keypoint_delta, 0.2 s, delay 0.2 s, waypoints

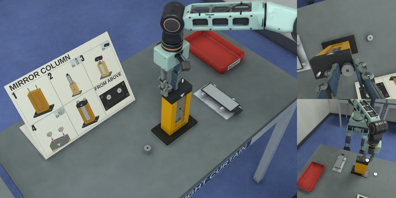R 68 887 829, 0 100 1, -74 1 -67, 33. Base. Camera 1128, 0 75 66, 100 0 0

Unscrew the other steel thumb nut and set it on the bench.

R500502501518501452483501542 B501500500
